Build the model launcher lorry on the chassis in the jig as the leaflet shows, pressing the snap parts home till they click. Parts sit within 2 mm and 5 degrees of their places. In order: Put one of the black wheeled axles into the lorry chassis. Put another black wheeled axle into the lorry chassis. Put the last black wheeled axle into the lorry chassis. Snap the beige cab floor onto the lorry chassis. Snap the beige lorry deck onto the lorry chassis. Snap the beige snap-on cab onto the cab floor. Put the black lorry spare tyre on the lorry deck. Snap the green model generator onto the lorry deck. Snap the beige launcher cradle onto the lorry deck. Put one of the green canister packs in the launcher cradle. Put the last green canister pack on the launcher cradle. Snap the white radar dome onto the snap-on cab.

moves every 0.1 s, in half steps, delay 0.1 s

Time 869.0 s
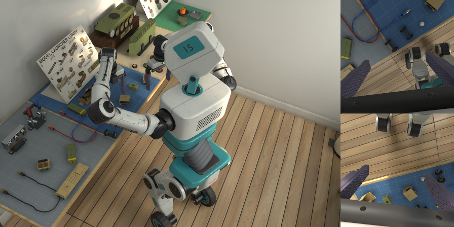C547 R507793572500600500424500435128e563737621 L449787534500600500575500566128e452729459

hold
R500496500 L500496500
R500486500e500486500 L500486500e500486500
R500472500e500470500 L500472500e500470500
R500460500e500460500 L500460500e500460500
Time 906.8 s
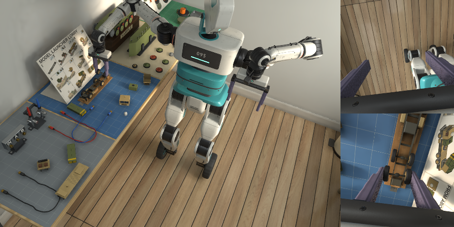C547 R420834632501600500408501539058e465739685 L603754506500600500408500540128e669696540

R496532508500506502500
R500528502500502500500
hold
R500502500
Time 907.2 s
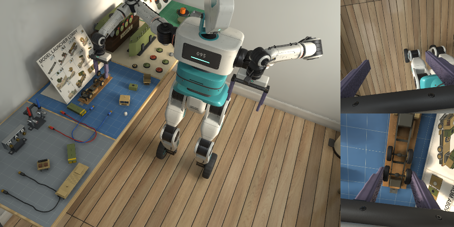C547 R419839633500600500409500542058e464740685 L603754506500600500408500540128e669696540

hold
hold
R500512500
R500524500
R500524500
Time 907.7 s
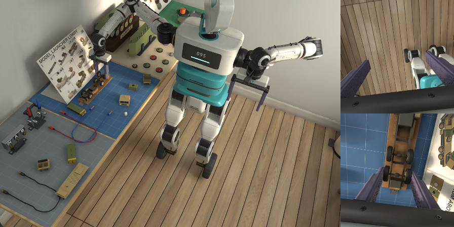C547 R419842634500600500409500541058e463740684 L603754506500600500408500540128e669696540

R500520500
R500518500
R500518500
hold
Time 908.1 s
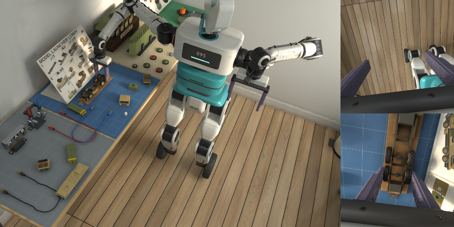C547 R419846634500600500409500541058e462741683 L603754506500600500408500540128e669696540

hold
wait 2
R500502498500500500510
hold
hold
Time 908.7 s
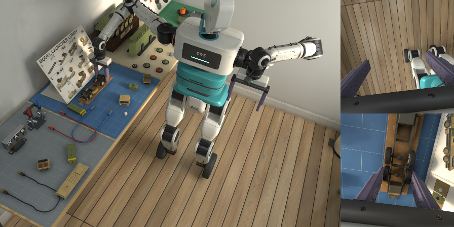C547 R419846634500600500409500541058e461741682 L603754506500600500408500540128e669696540

hold
R500496500
R500476502e510502508
R500458500500502500503e518502516
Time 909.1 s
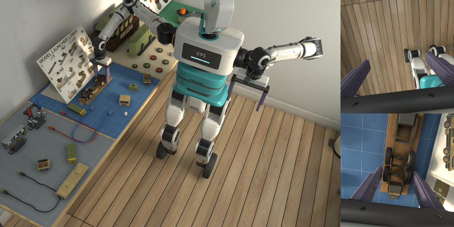C547 R419844634500600500409500541068e462741683 L603754506500600500408500540128e669696540

R498450490500508500500e510498508
R496452474500518500500
R492470452500538500500
R488488432500554500500
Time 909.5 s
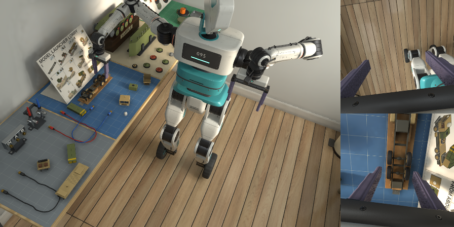C547 R418835628500600500417500556071e462740683 L603754506500600500408500540128e669696540

R485498418500564500500
R485500412500570500500
R485500410500572500500
R485500408500572500500
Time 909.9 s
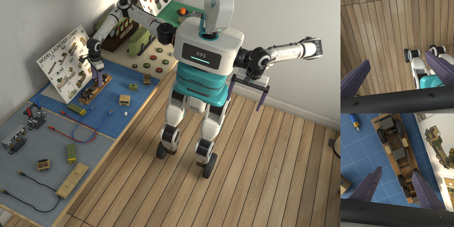C547 R415834606500600500462500592071e450743671 L603754506500600500408500540128e669696540

R483500408500570500500
R483500410500570500500
R485500410500572502500
R485500410500572502500
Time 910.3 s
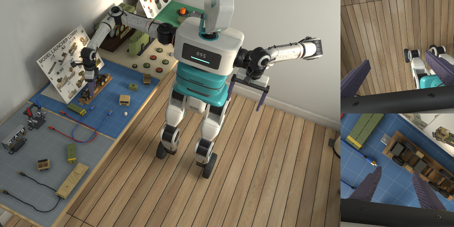C547 R411834585500600500516500599071e441747654 L603754506500600500408500540128e669696540

R485500410500572502500
R485502408498572502500e475512418
R483502408498572500500e481504414
R483500410500570500500e489508414
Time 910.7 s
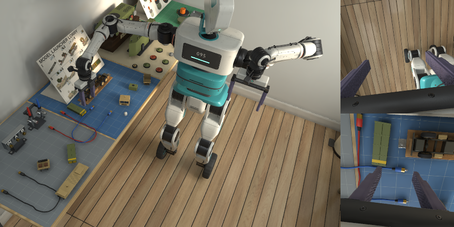C547 R408835568500600500560500580071e436750635 L603754506500600500408500540128e669696540

R485502412500570502500e493512412
R485504414500568502500
R488500430500554502500
R492500452498538502500
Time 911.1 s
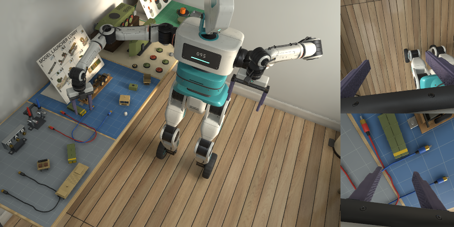C547 R405835550500600501591499542071e436753616 L603754506500600500408500540128e669696540

R496500476498520502500
hold
R500500500500500500500
hold
hold
